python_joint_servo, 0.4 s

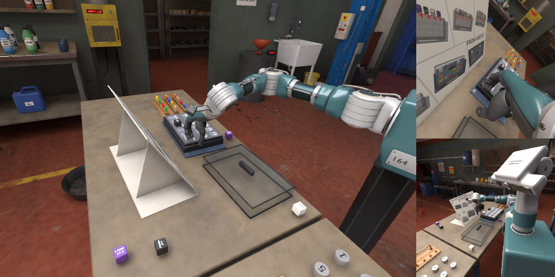R joints 91 93 -87 102 54 -100 100, 390 -586 99, 2 0 -100, -8 -100 0, 47, tips 15 16 124, 24 77 126, 6 77 125, -10 40 65, -22 39 59. Torso joints 633. Base. Camera 873 -64 545, -62 -58 -53, -71 71 5
arm.servo_j([1.583, 1.631, -1.521, 1.789, 0.937, -1.745, 1.742])
arm.gripper.move(0.047)
arm.move_thumb(0.015, 0.016, 0.124)
arm.move_index(0.024, 0.077, 0.126)
arm.move_middle(0.006, 0.077, 0.125)
arm.move_ring(-0.010, 0.040, 0.065)
arm.move_little(-0.022, 0.039, 0.059)
torso.move(0.633)
base.move(0.000, 0.000, 0.000)

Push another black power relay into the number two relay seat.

arm.servo_j([1.548, 1.540, -1.491, 1.966, 0.948, -1.717, 1.703])
arm.gripper.move(0.046)
arm.move_thumb(0.015, 0.017, 0.124)
arm.move_index(0.025, 0.078, 0.126)
arm.move_middle(0.006, 0.078, 0.125)
arm.move_ring(-0.010, 0.040, 0.066)
arm.move_little(-0.021, 0.039, 0.059)
